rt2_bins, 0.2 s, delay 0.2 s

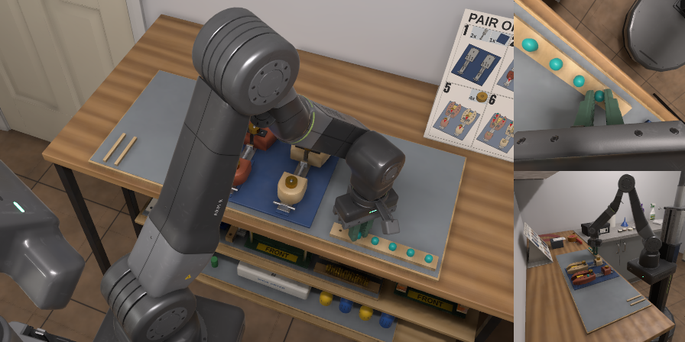R 362 -307 36, -1 0 -100, -63 78 0, 14. Base. Camera -282 -285 993, 60 18 -78, 28 -96 0

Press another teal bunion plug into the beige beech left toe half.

0 135 133 143 128 128 128 255 128 128 128
